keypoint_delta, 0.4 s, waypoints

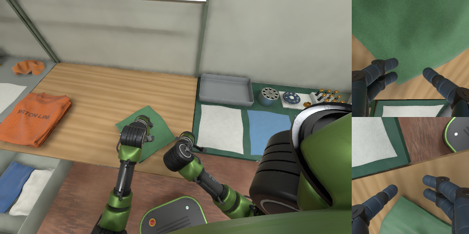R 54 694 295, 10 96 25, -35 27 -90, 37, tips 0 -28 146, 12 26 147, -12 27 147. L -130 694 375, 11 96 26, -8 -25 97, 37, tips 0 28 146, 12 -26 147, -12 -26 147. Base. Head -20 56. Camera 1602, 0 83 56, 100 0 0

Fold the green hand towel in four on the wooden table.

R467506542455511492492501473t500498500i500502500m500502500 L491507471471508487503501483t500502500i500498500m500498500 B500500500 E500500
